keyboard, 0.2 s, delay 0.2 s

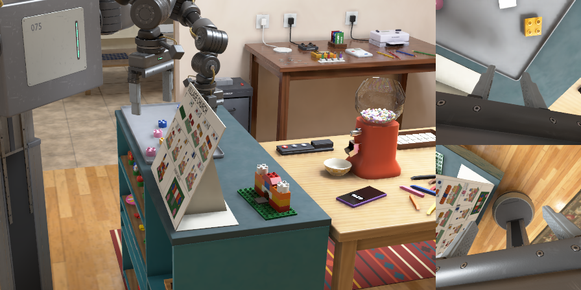R -144 441 1413, 0 100 0, -51 0 -86, 110. L -31 702 1996, 0 100 0, 86 0 52, 44. Base. Camera 803, 1 36 93, 100 -2 0

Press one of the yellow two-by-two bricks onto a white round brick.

L> a40 f8 w20 e1
